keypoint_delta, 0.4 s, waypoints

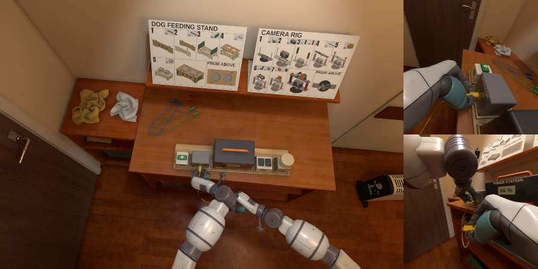R 141 1412 177, -76 65 -4, -39 -40 83, 3, tips 22 42 153, 24 75 155, 9 56 79. L 1 1370 344, -1 71 70, 99 -9 10, 0, tips 21 -44 152, 24 -72 155, 9 -56 79. Base. Camera 2181, 1 93 38, 100 -1 0

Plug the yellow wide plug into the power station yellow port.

R500501501498499503501502496t501511497i502489497m500500500 L500501498505501500495499502t505477492i504524491m500500500 B500500500
